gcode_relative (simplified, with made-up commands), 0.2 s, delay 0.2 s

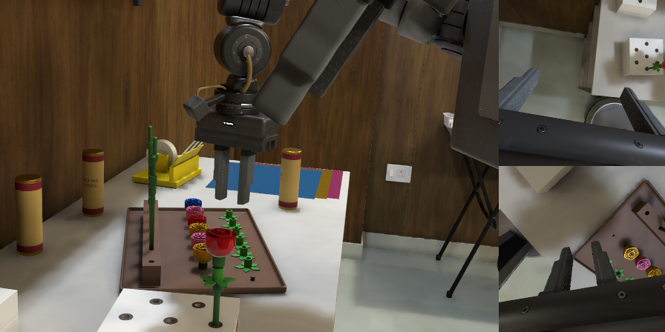R 452 -202 187, 1 0 -100, 78 -63 1, 26. L 509 312 408, 44 -22 -87, -45 -89 0, 110. Base. Camera 617 683 451, -20 -95 -24, -98 19 6

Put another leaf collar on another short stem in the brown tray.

T1 G91 G1 X-11.9 Y-42.8 Z-15.8 A0.3 B-0.3 C-0.2 S26.4
